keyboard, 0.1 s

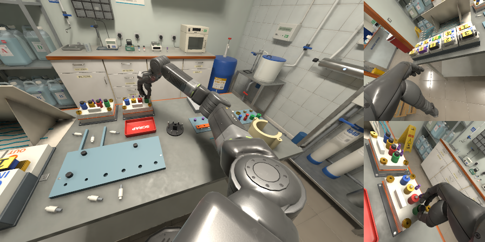R -182 369 624, -3 100 2, -82 -3 57, 22, tips 14 28 124, 24 64 125, 5 65 125, -10 42 58, -22 41 53. L -512 145 -328, 0 100 0, 74 0 -67, 96, tips 15 12 123, 21 -106 124, 4 -106 125, -13 -107 122, -28 -104 102. Base. Head -48 38. Camera 474, 5 66 75, 100 -8 0

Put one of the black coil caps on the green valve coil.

R> r3 w1 x1 little 0 0 2
